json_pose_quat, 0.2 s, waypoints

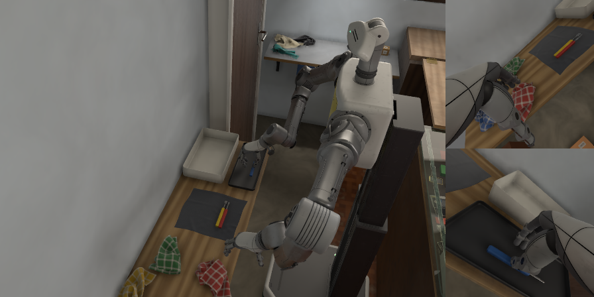R 445 -170 33, -1 0 -100, 100 4 -1, 24, tips 15 32 134, 25 71 136, 7 72 135, -12 71 131. L 321 417 159, 0 0 -100, -99 17 0, 104, tips 9 10 133, 25 -112 135, 6 -113 135, -11 -113 131. Base. Camera 178 1222 1371, 21 -72 -66, -96 -29 1
{"right": {"position": [0.445, -0.170, 0.033], "rotation": [0.001, -0.693, -0.721, 0.003], "gripper": 0.024, "thumb": [0.015, 0.032, 0.134], "index": [0.025, 0.071, 0.136], "middle": [0.007, 0.072, 0.135], "ring": [-0.012, 0.071, 0.131]}, "left": {"position": [0.321, 0.417, 0.159], "rotation": [0.001, -0.645, 0.764, -0.001], "gripper": 0.104, "thumb": [0.009, 0.010, 0.133], "index": [0.025, -0.112, 0.135], "middle": [0.006, -0.113, 0.135], "ring": [-0.011, -0.113, 0.131]}, "base": [0.000, 0.000, 0.000]}

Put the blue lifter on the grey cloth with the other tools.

{"right": {"position": [0.442, -0.169, 0.036], "rotation": [0.000, -0.693, -0.721, 0.002], "gripper": 0.016, "thumb": [0.016, 0.036, 0.133], "index": [0.025, 0.068, 0.135], "middle": [0.007, 0.071, 0.134]}}
